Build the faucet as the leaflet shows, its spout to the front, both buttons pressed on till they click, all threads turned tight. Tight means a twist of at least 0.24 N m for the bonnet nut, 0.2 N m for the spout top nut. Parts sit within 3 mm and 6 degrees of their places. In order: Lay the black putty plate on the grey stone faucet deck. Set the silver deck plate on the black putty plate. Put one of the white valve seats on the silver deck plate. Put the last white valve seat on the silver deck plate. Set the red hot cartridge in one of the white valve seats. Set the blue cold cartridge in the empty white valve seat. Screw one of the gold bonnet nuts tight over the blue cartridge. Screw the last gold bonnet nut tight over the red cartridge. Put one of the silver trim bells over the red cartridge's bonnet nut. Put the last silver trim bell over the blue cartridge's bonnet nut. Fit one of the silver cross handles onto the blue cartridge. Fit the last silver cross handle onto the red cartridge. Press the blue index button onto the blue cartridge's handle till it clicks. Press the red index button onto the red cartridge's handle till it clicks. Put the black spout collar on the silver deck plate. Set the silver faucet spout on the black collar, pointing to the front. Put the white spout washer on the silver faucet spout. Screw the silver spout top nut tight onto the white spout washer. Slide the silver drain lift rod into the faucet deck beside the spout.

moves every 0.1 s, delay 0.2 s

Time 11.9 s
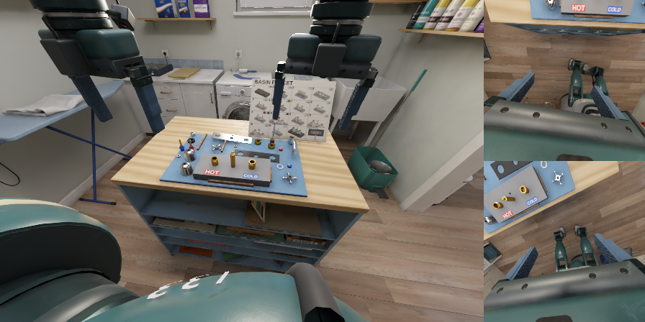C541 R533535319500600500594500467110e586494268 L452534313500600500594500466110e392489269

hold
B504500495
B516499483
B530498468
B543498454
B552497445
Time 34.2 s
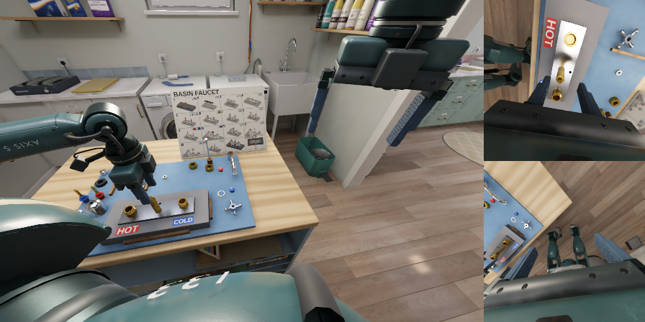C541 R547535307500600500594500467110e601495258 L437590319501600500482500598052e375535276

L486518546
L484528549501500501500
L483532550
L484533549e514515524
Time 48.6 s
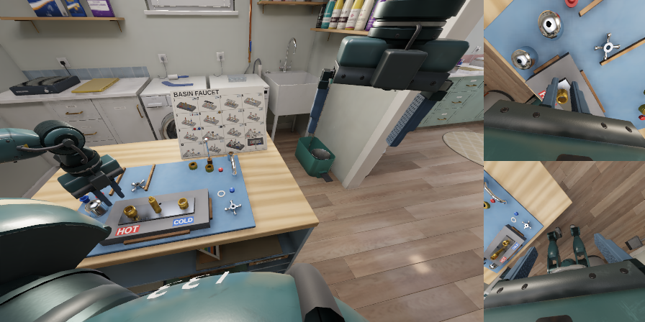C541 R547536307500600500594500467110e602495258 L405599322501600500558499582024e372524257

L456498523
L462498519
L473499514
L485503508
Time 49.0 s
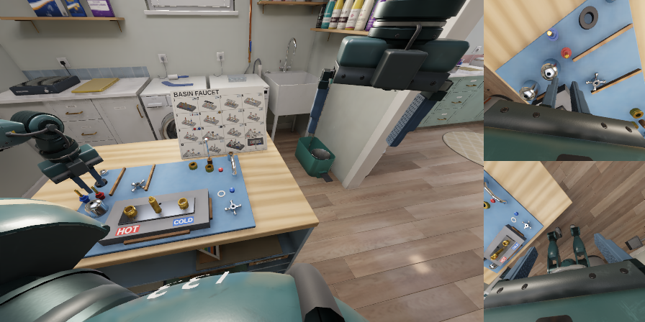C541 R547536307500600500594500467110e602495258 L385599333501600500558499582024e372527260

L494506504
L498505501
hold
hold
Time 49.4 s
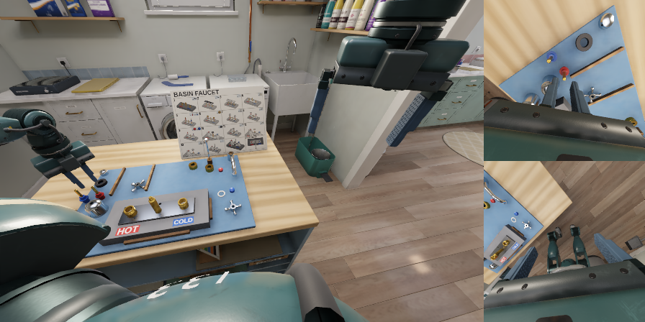C541 R547536307500600500594500467110e602495258 L377600337501600501558499582024e372528263

hold
hold
L500506500
L500513500
L500519500
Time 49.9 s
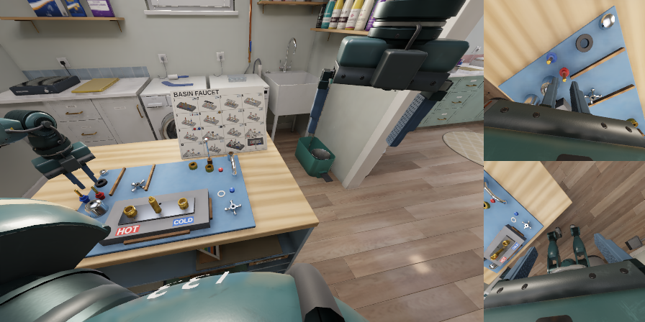C541 R547536307500600500594500467110e602495258 L377600337500600501558499582024e372528263

L501521500
L500520500
L500515500
L500508500
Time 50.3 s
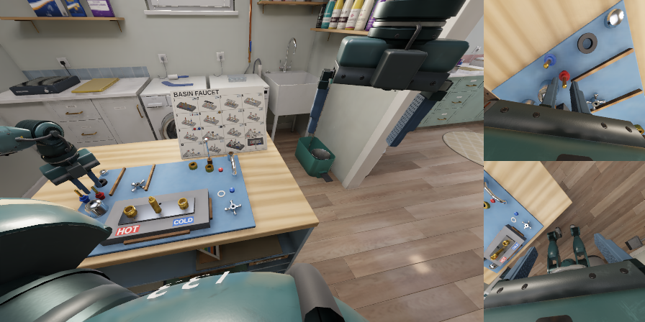C541 R547536307500600500594500467110e602495258 L377608337500600501558499582024e372529265

hold
hold
L500500500500500500476
hold
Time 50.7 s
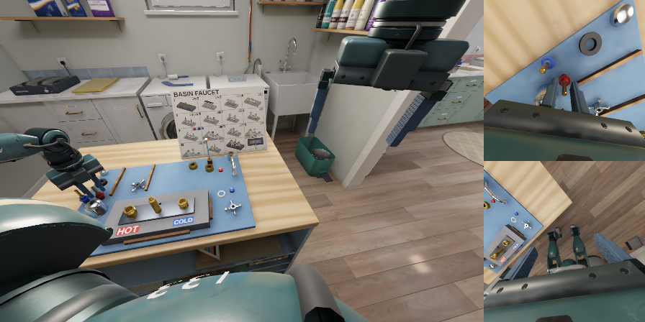C541 R547536307500600500594500467110e602495258 L377612337500600501558499582024e372530266

hold
hold
hold
hold
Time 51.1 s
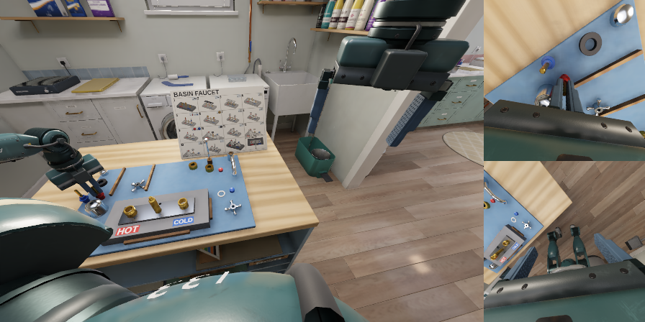C541 R547536307500600500594500467110e602495258 L377612337500600501558499582007e372530266

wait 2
L501493500
L502485499
L506473497
L513465493
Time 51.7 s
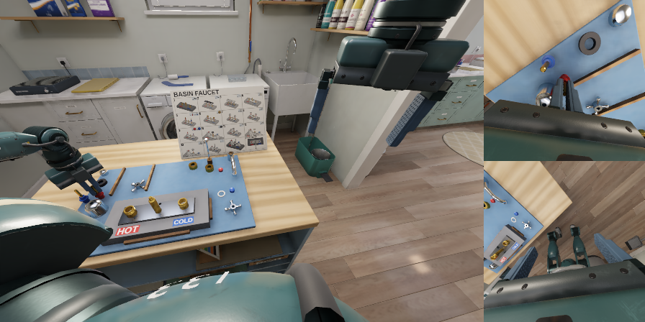C541 R547536307500600500594500467110e602495258 L377610337500600501558499582007e372530266

L527468486e499494484
L540476479
L547485476
L550490474
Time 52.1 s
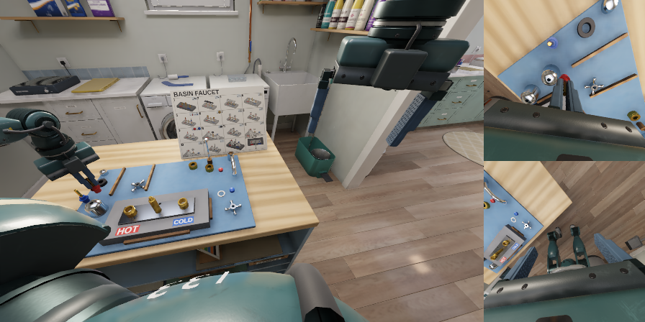C541 R547535307500600500594500467110e602495258 L386596332500600501558499582007e372526260

L551493474
L548493476
L540495479e499505501
L530497484e499505503
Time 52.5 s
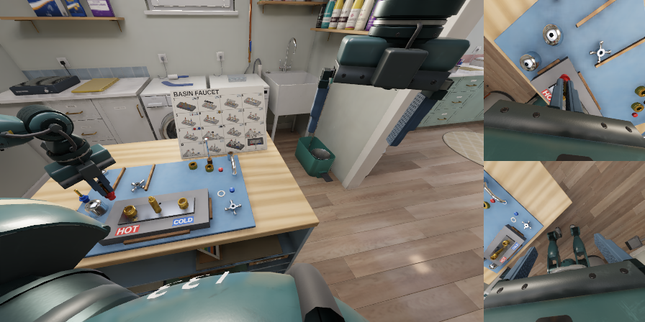C541 R547535307500600500594500467110e601495258 L407592320500600501558499582007e372523255

L518502491
L508506496
L503505499
hold
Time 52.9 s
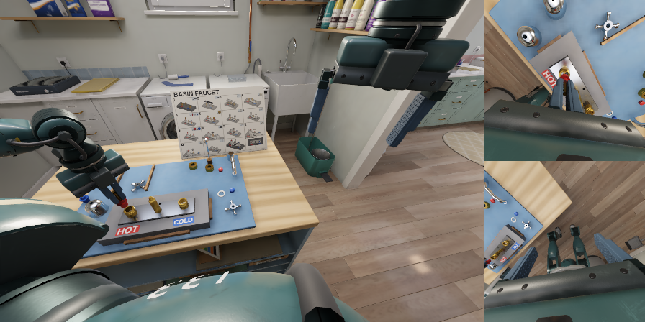C541 R547536307500600500594500467110e602495258 L418591314500600501558499582007e372525256

hold
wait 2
L500505501
L500509501
L499509500
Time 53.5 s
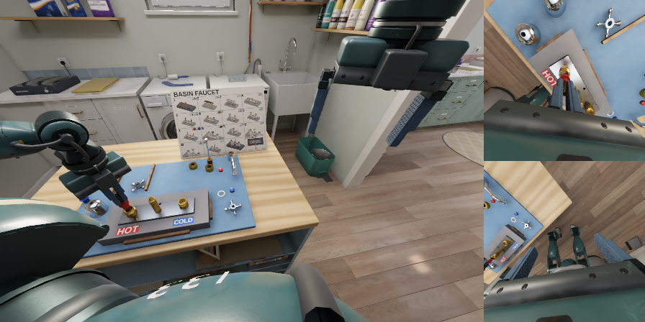C541 R547536307500600500594500467110e602495258 L419592314500600500558499582007e372525256

L499508500
L500505500
hold
hold
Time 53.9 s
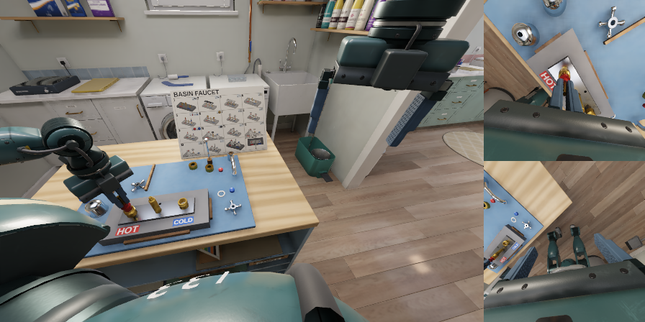C541 R547536307500600500594500467110e602495258 L419596314500600500558499582007e372525257

L500504500
L500508500
L500512500
L500514500
L500514500
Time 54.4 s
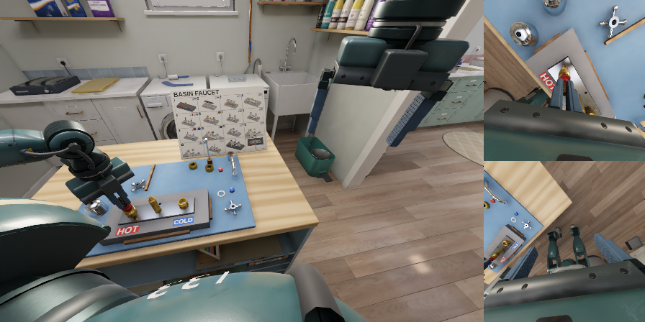C541 R547536307500600500594500467110e601495258 L419597315500600501558499582007e372525258

L500513500
L500514500
hold
L500510500
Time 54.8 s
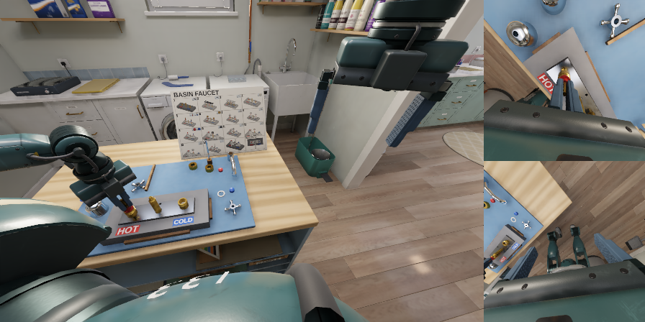C541 R547536307500600500594500467110e601495259 L418600315500600501558499582007e372525259

L500507500
L500503500
L500500500
hold
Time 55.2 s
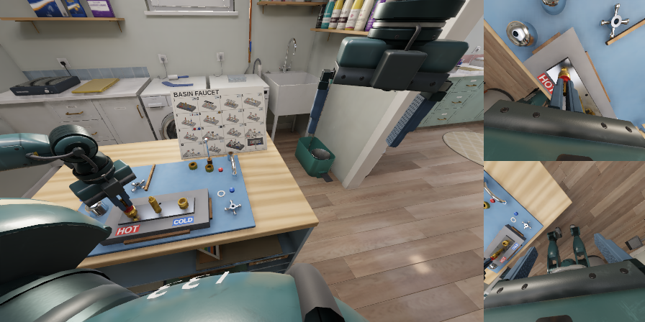C541 R547536307500600500594500467110e601495258 L419599315500600501558499582007e372525259

L500499500
hold
hold
L500499500500500500515
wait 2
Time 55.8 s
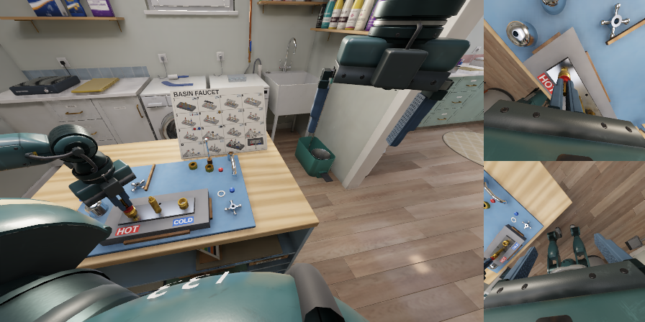C541 R547535307500600500594500467110e602495258 L419599314500600501558499582007e372525258

hold
hold
hold
L500494500
L500486500
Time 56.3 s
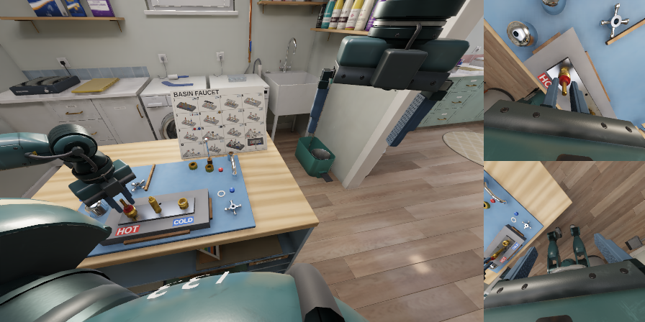C541 R547536307500600500594500467110e602495258 L419599314500600501558499582022e372525258

L497478501500500500503
L491475503
L478485507e500499489
L466498512e500499490
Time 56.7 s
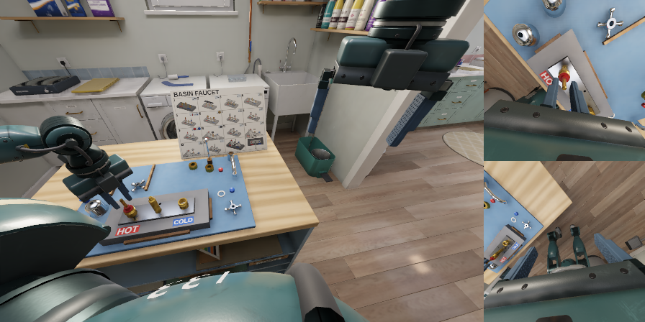C541 R547536307500600500594500467110e602495258 L418593315500600501558499582022e372524257

L455506515499500500503e500498493
L449509517e500499497
L446511518
L446511519
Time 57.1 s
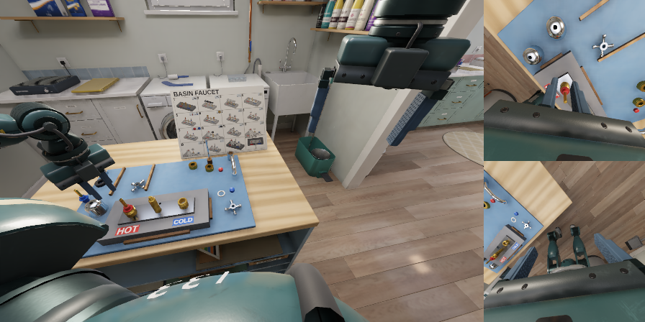C541 R547535307500600500594500467110e602495258 L404590320500600500558500582025e372523253

L446511519
L449511518
L456509515
L466507511
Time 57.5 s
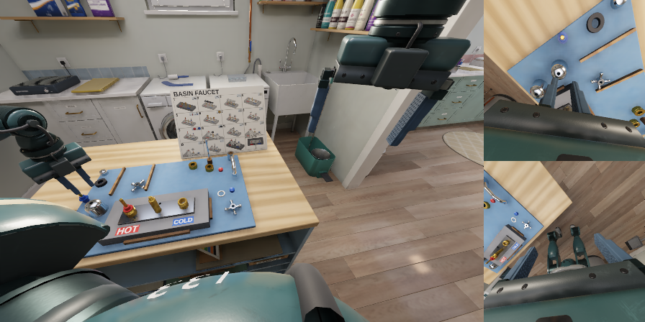C541 R547535307500600500594500467110e602495258 L381595328501600500558500582025e372524255

L480508507
L492509504
hold
hold
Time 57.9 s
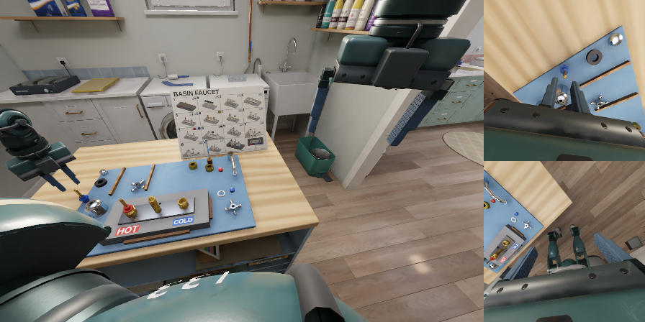C541 R547535307500600500594500467110e602495258 L366598333501600500558500582025e372527260

hold
hold
L500501500
hold
hold
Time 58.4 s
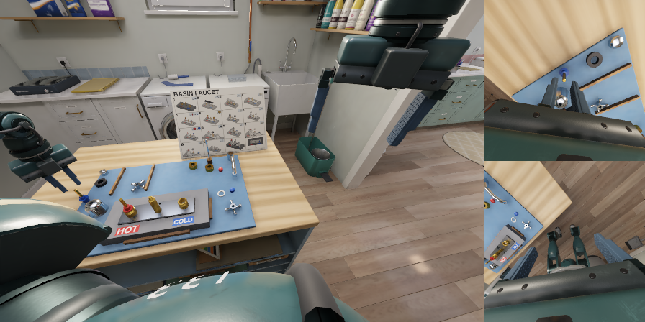C541 R547535307500600500594500467110e601495258 L365600334500600500558500582025e372527261

hold
L500506500
L500513500
L500518500
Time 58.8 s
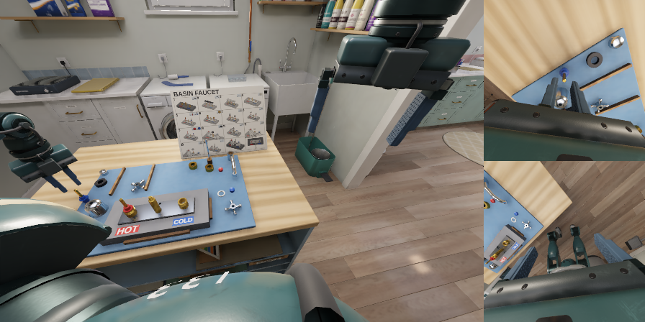C541 R547535307500600500594500467110e601495258 L365600334500600500558500582025e372527261

L500521500
L500520500
L500515500
L500508500
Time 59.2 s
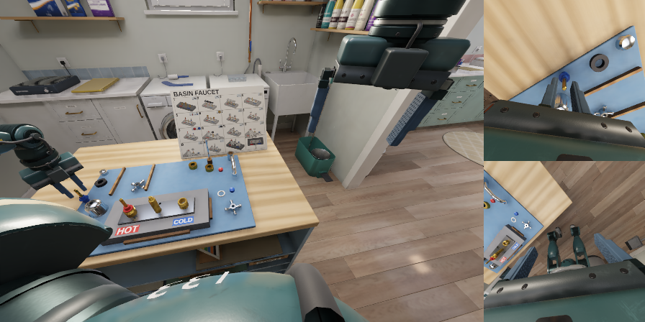C541 R547535307500600500594500467110e602495258 L365609334500600500558500582025e372528263

hold
hold
L500500500500500500475
hold
hold
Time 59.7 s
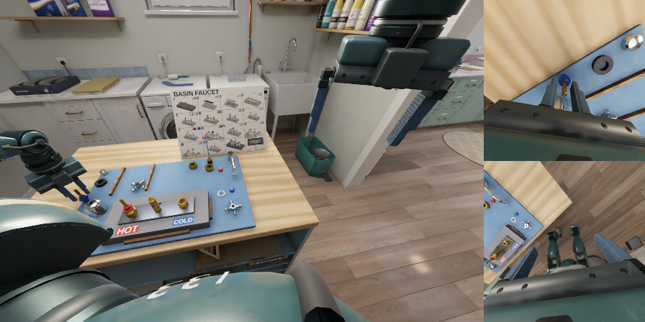C541 R547535307500600500594500467110e601495258 L365612334500600500558500582025e372529264

hold
hold
hold
hold
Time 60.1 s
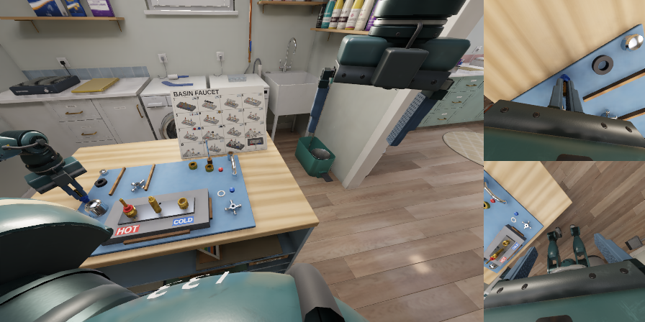C541 R547535307500600500594500467110e602495258 L365612334500600500558500582007e372529264

hold
L500493500e499502496
L502485500
L507473499
L515464498
L530465496
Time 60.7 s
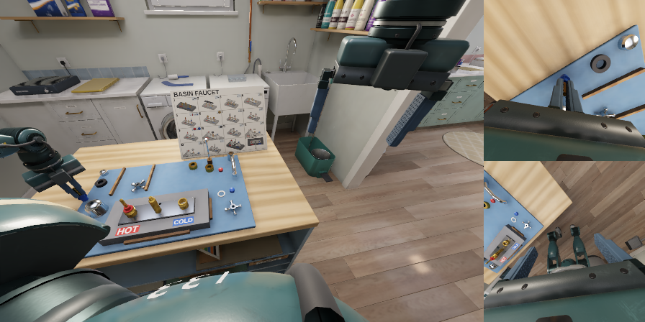C541 R547536307500600500594500467110e602495258 L366609334500600500558499582007e372529263

L544472494
L551480494
L555485494e500501501
L557487493e500505506
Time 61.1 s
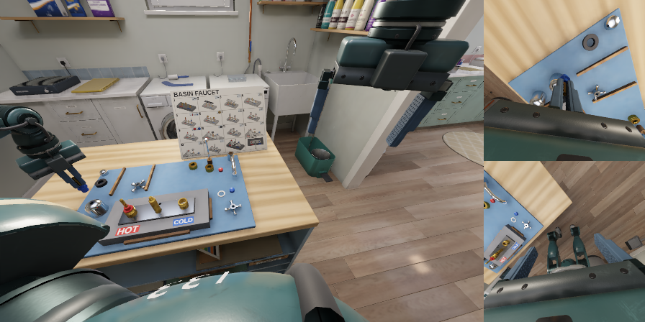C541 R547536307500600500594500467110e602495258 L378594332500600500558500582007e372526258

L557487493e500507511
L556487493e500508515
L557487493e502513524
L557488493
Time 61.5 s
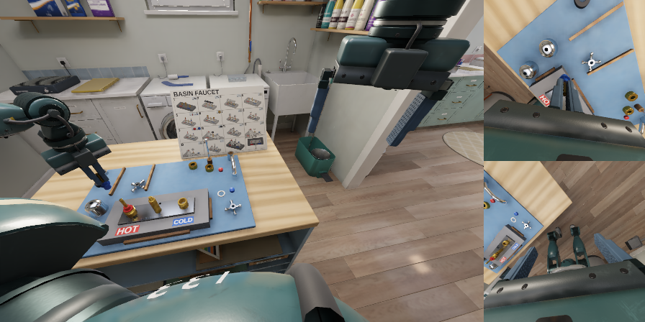C541 R547535307500600500594500467110e602495258 L399588329499600500558500582007e372527260

L557487493
L556487493
L556489493
L553497494
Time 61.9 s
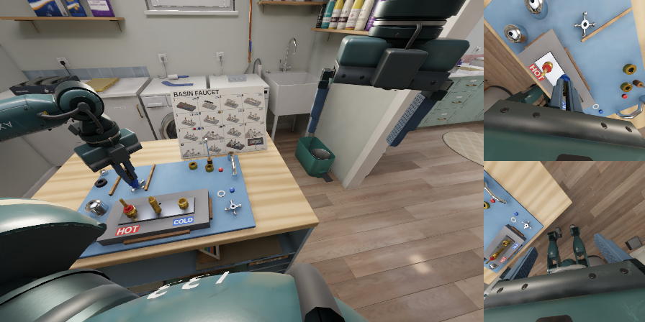C541 R547535307500600500594500467110e602495258 L424583325499600500558500582007e374534273

L547507495
L534521496
L520531497
L509528498
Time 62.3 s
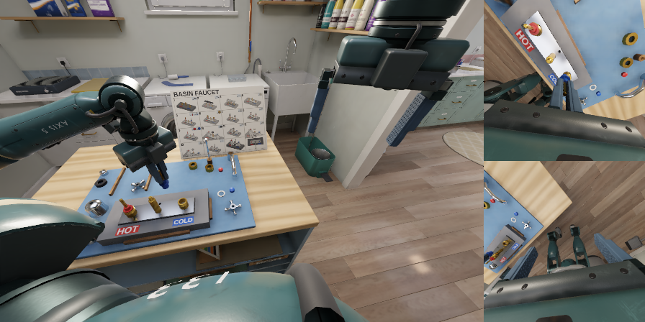C541 R547535307500600500594500467110e601495258 L450580322500600500558500581007e383545294

L503519499
L500509500
hold
hold
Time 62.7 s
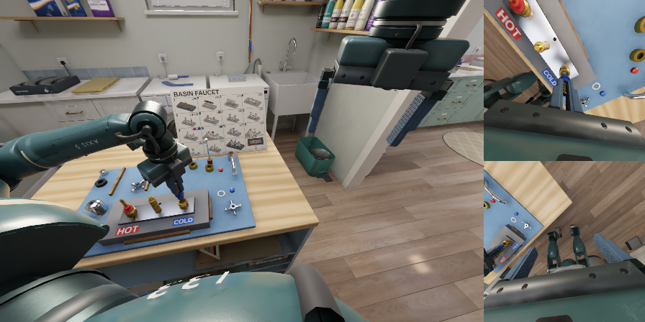C541 R547535307500600500594500467110e602495258 L456591321500600500558500582007e386549297

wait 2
L500504501
L500509501
L500510500
L500508500
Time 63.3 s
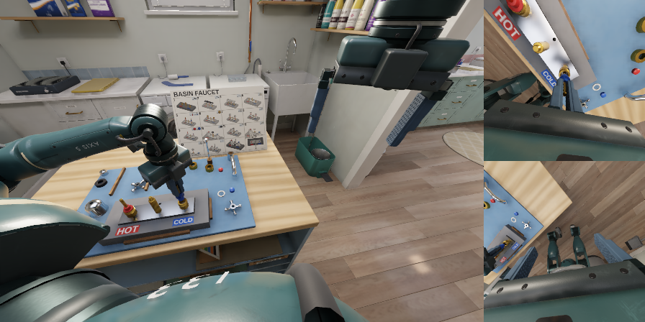C541 R547535307500600500594500467110e602495258 L456593321500600500558500582007e386549296

L500504500
hold
hold
L500504500
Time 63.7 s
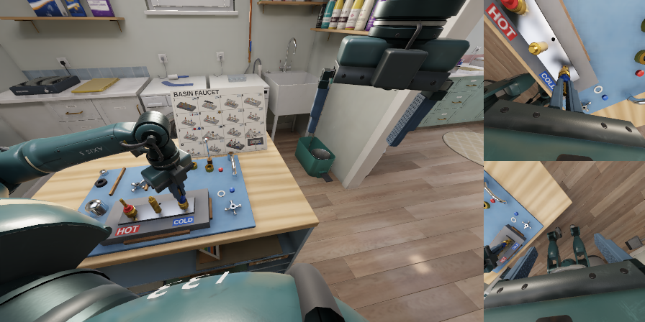C541 R547535307500600500594500467110e602495258 L456596321500600500558500582007e385550296

L500508500
L500513500
L500515500
L499516500
L499515500
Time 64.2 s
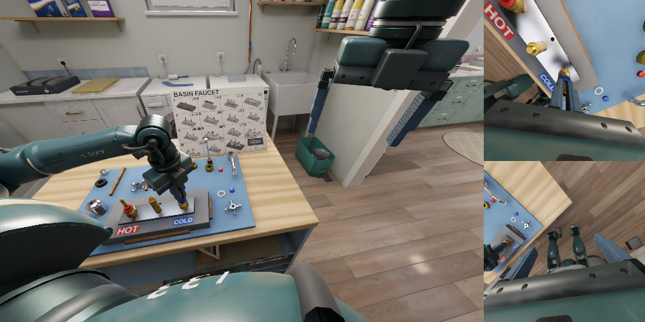C541 R547536307500600500594500467110e601495258 L456598321500600500558500582007e385550296

hold
hold
L500510499
L500507499
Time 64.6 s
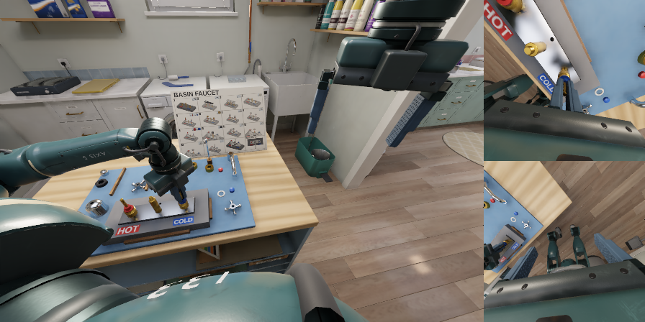C541 R547536307500600500594500467110e601495259 L456599322500600501558499582007e385551296

L500503500
L500500500
hold
hold
